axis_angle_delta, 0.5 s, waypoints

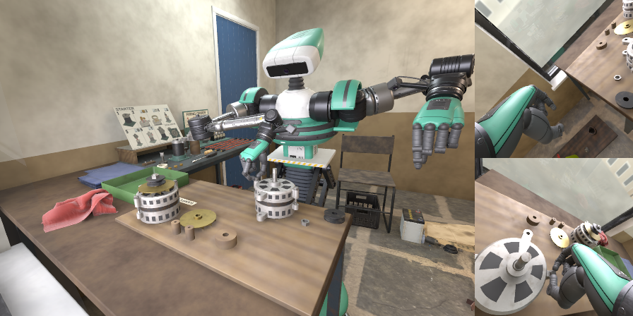R 396 -10 101, -1 2 -100, 92 -39 -2, 2, tips 17 34 106, 19 57 108, 7 45 63, -10 43 56, -22 42 51. L 398 416 221, 0 1 -100, -98 21 0, 19, tips 15 -23 124, 15 -71 125, 6 -44 74, -10 -40 66, -21 -39 60. Base. Camera 1018 361 371, -79 -56 -25, -57 82 -5

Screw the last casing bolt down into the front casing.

right position: 0.1 0.1 -0.1; rotation: -0.06 -0.01 -1.00 6.2; gripper: 0.0; thumb: 0.2 0.8 -0.4; index: 0.2 -0.8 -0.5; middle: 0.0 0.0 0.0; ring: 0.0 0.1 0.0; little: 0.1 0.0 0.1
left position: 0.1 0.0 0.0; rotation: -0.69 0.71 -0.15 0.1; gripper: 1.9; thumb: 0.0 0.0 0.0; index: 0.0 0.0 0.0; middle: 0.0 0.0 0.0; ring: 0.0 0.0 -0.1; little: 0.0 0.0 0.0
base: 0.0 0.0 0.0
